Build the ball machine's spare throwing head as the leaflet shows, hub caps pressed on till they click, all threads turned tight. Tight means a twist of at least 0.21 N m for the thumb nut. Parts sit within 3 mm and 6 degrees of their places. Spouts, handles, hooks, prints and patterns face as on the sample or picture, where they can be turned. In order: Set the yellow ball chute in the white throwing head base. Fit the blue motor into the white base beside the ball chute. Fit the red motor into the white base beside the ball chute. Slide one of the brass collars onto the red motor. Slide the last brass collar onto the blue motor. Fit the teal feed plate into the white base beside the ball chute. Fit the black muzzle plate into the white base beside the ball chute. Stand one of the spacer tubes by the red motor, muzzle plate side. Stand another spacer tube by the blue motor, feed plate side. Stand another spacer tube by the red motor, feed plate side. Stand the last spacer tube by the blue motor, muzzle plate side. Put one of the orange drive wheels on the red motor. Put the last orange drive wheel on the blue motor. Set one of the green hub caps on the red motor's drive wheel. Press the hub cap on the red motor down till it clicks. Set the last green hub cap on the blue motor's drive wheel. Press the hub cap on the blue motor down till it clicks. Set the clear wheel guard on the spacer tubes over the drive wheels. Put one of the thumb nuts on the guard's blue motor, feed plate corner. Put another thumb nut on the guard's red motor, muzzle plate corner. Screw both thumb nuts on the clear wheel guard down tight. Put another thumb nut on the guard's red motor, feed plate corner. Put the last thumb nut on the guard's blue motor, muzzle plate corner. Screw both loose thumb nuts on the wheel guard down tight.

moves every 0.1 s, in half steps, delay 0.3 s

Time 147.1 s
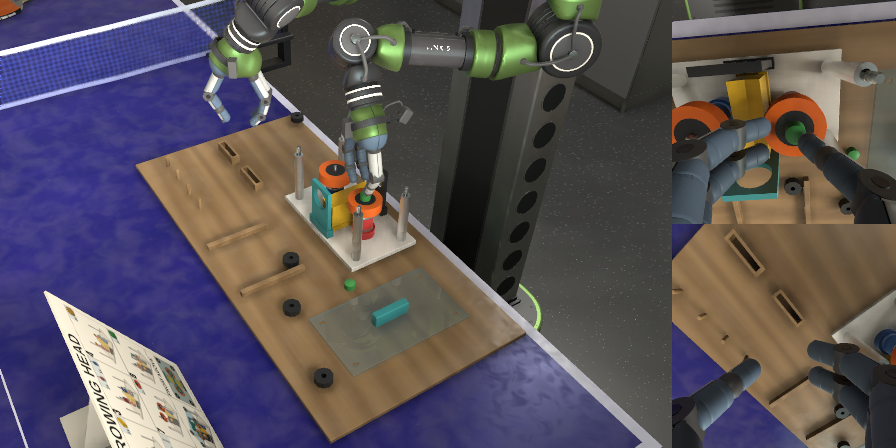C542 R458684527500600500600500496037t500473645i512527646m488527646e522637600 L514696494500600500537500407022t500520647i512481646m488482646e594637514

Lt500495500i500504500
Lt500500501i500501500m500499500
L502502501t500493497i500505498m500505498
Lt500489495i500508497m500509497
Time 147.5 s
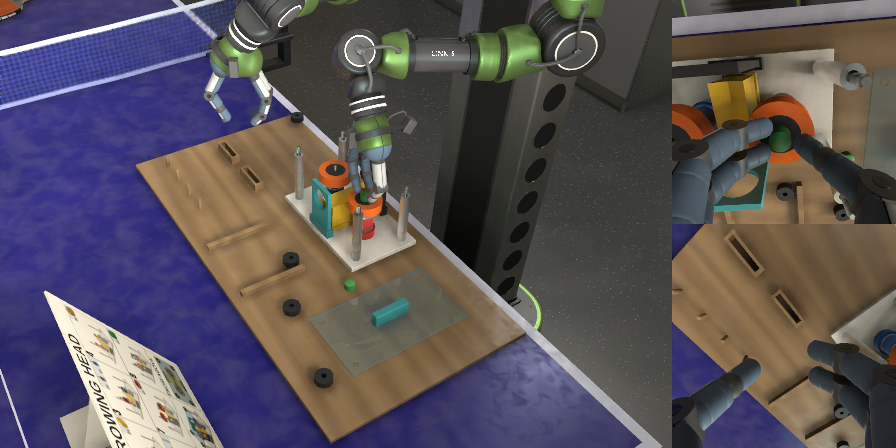C542 R459684527500600500600500496037t500473645i512527646m488527646e522637600 L516698491500600500537500407017t500517645i512483646m488483646e595637515

L502500501t500491496i500506498m500508498
L502496501t500491496i500507498m500509497
L502494501t500489495i500508497m500511496
L502494501t500488494m500512495
Lt500487494i500509496m500513495
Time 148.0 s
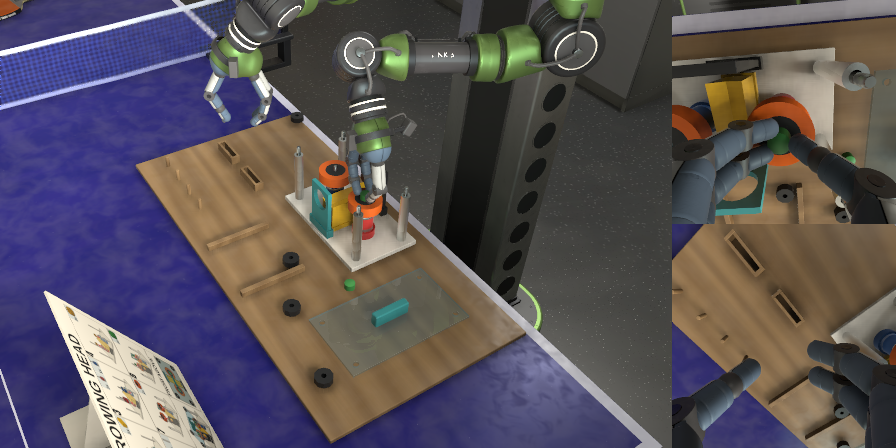C542 R459684527500600500600500496037t500473645i512527646m488527646e522637600 L516700491500600500537500407009t500512644i512487645m488485646e595637515

Li500510496
Lm500513495
Lt500487494i500510496m500513495
Lt500486494
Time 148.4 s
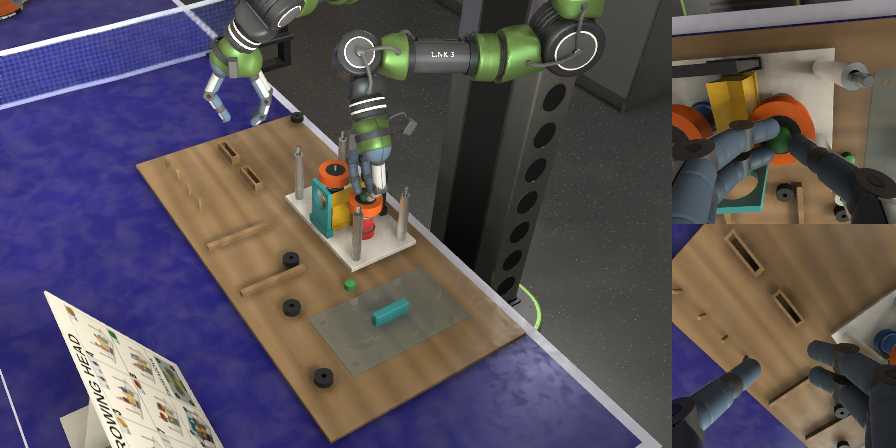C542 R459684527500600500600500496037t500473645i512527646m488527646e522637600 L516699491500600500537500407008t500511643i512488645m488486646e595637515

Lm500513495
Lt500488495
L502500501t500491496i500507497m500510496
Lt500497499i500502499m500503499
L502502501t500501500i500499500m500499500
Lt500502500i500498500m500498500
L502498501t500502500i500497500m500497500
L502486501t500502500
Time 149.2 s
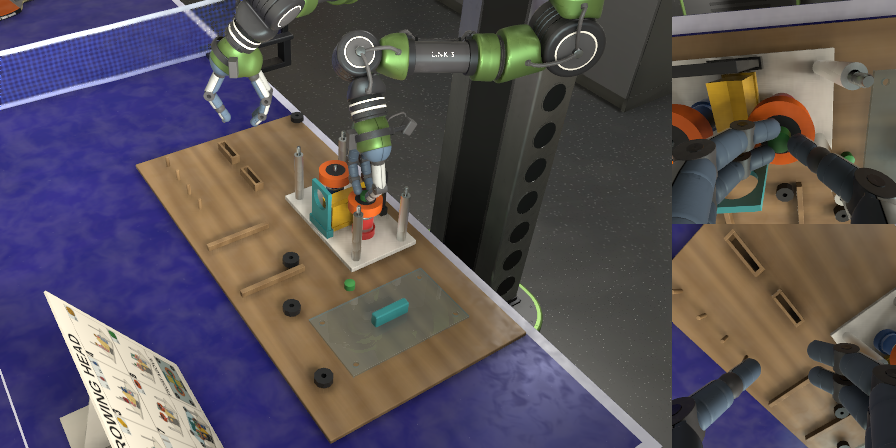C542 R459684527500600500600500496037t500473645i512527646m488527646e522637600 L516699491500600500537500407009t500512644i512488645m488485646e595637515

L500470500500504500500i500497500m500497500
L498450490500512500500t500503500i500497500m500499500
L495436478500524500500t500504501i500497501m500499501
L493440468498536499500t500504501i500497501
L492452459498544499500t500503501m500499500
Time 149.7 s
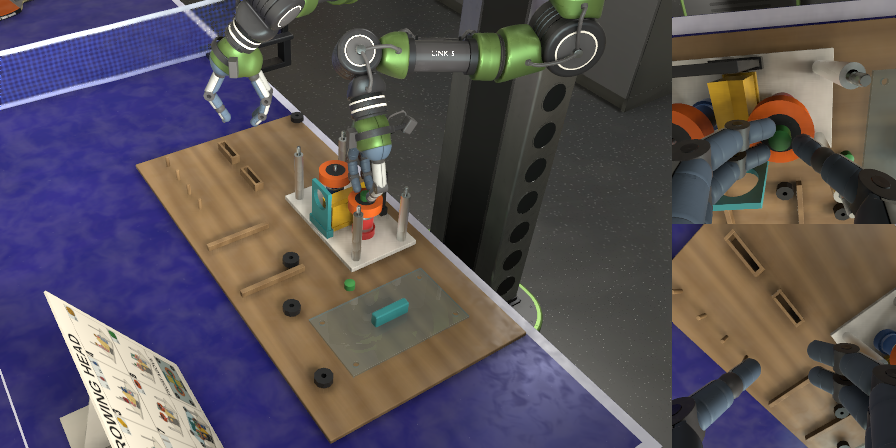C542 R459684527500600500600500496037t500473645i512527646m488527646e522637600 L516698491500600500537500407015t500515644i512485645m488482646e595637515

L491468455497548500500
L489478454499548502500t500502500
L489484454499548502500i500499500
L489486454499550502500t500501500
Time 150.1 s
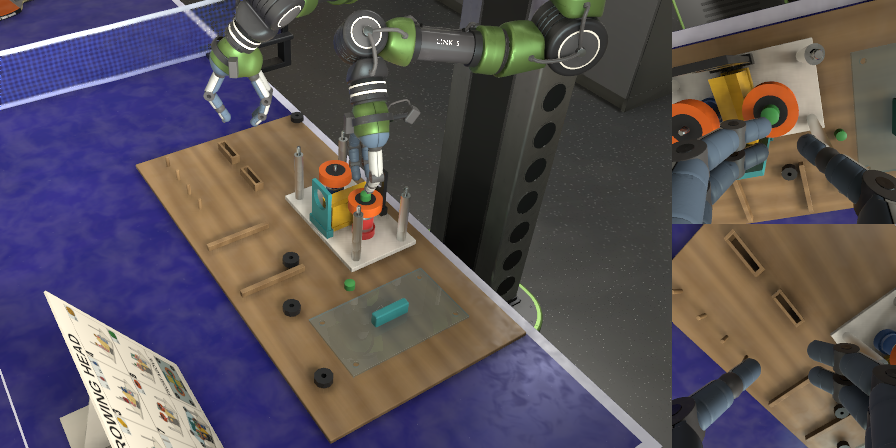C542 R459684527500600500600500496037t500473645i512527646m488527646e522637600 L515689486500600500522500402022t500519645i512481646m488481647e596637515

L489488454499550502500
L490490453499550502500
L492492454500550500500
L491494455500550500500
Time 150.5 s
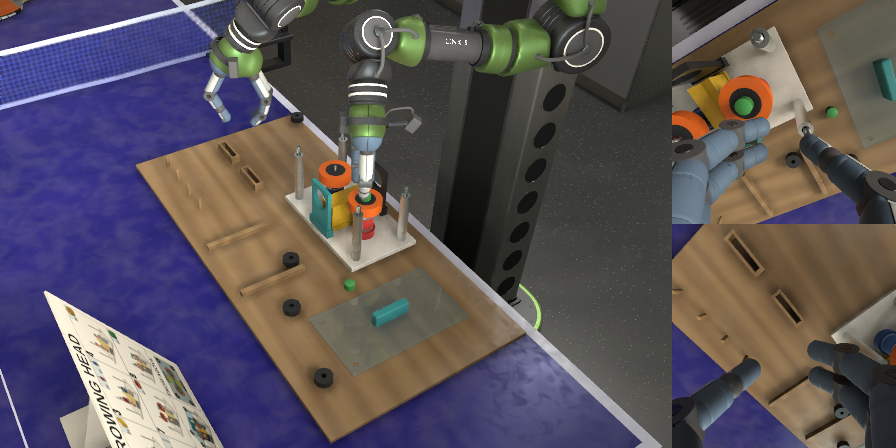C542 R459684527500600500600500496037t500473645i512527646m488527646e522637600 L513686479500600500495500400024t500521645i512480646m488480646e597637517

L491496455500550500500
L489502454499550502500
L489510454499550502500
L489522454499548502500
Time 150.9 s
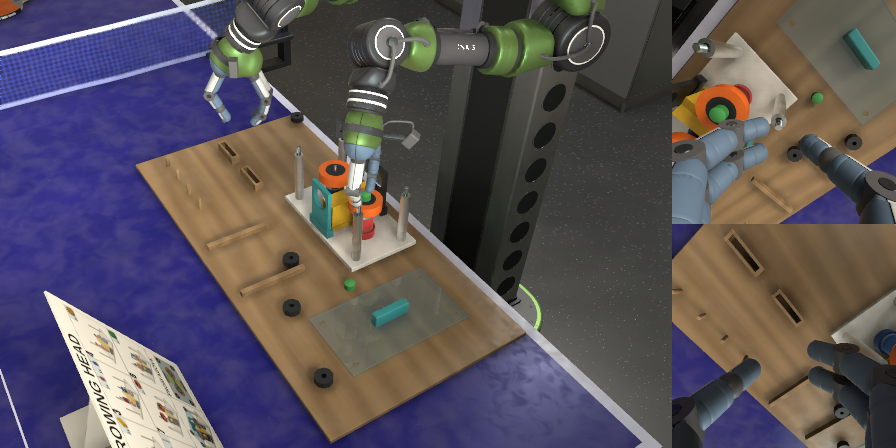C542 R459684527500600500600500496037t500473645i512527646m488527646e522637600 L511685472500600501468501405024t500521645i512480646m488480646e597637518

L491540455499546502500
L492562459499542502500
L495592469499532502500
L497614482499522502500
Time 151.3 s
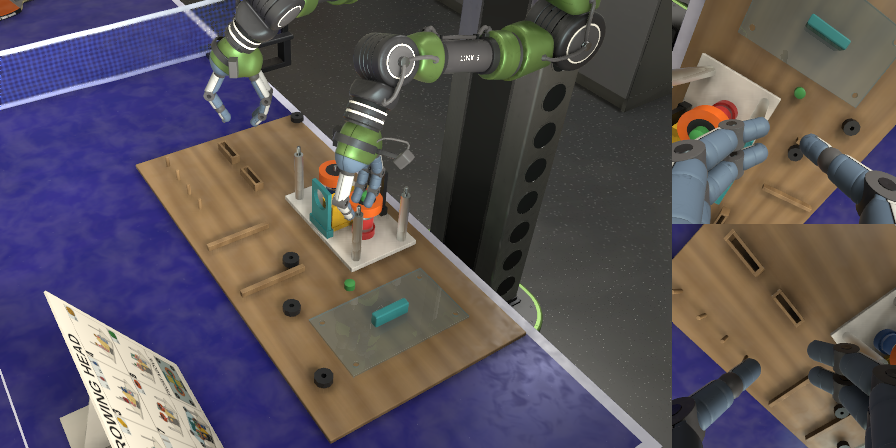C542 R459684527500600500600500496037t500473645i512527646m488527646e522637600 L509686464500600501444501417024t500521645i512480646m488480646e595637519

L499618492
L501608498
L502582501
L503558503
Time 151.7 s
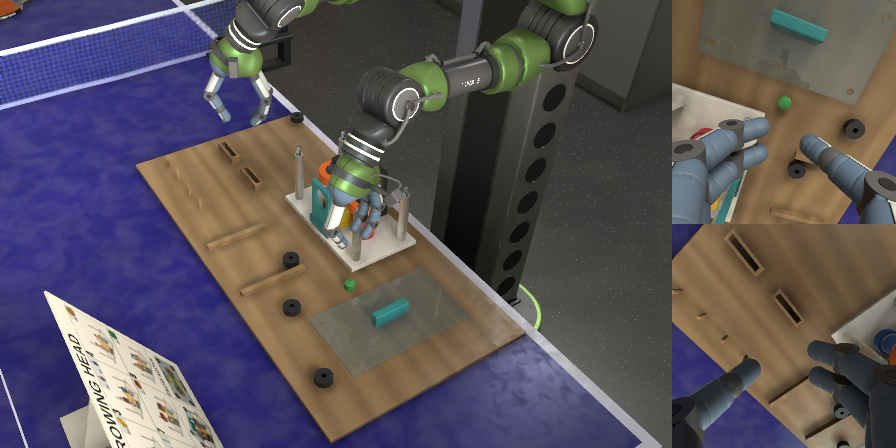C542 R459684527500600500600500496037t500473645i512527646m488527646e522637600 L508696459500600501430501429024t500521645i512480646m488480646e592637519

L502532501
L502516501
hold
hold
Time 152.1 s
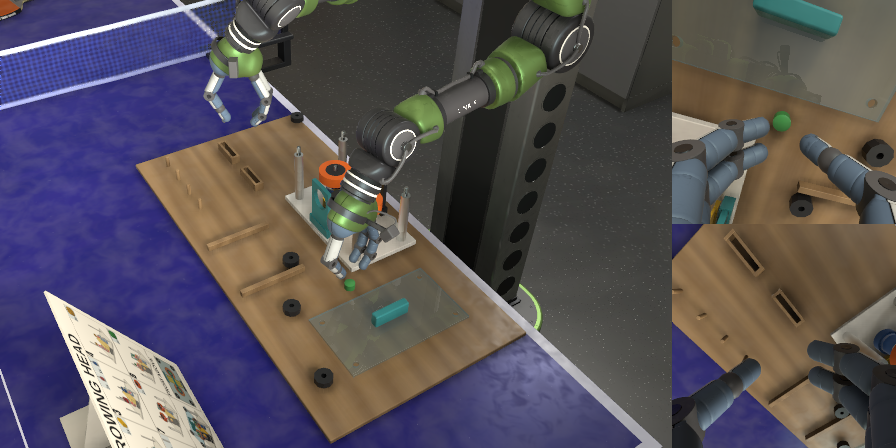C542 R459684527500600500600500496037t500473645i512527646m488527646e522637600 L508713458500600500427500431024t500521645i512480646m488480646e590637518

hold
hold
L500512503
L500526503
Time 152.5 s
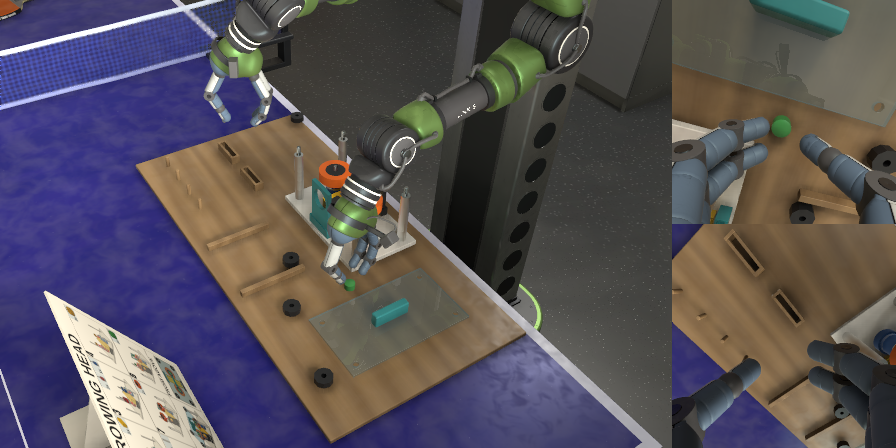C542 R459684527500600500600500496037t500473645i512527646m488527646e522637600 L508715458500600500427500431024t500521645i512480646m488480646e590637517

L500534503
L500534500t500496500i500503500m500503500
L502526501i500504500m500504500
L502518501t500496500i500504500m500504500
Lt500496500i500504500m500504500
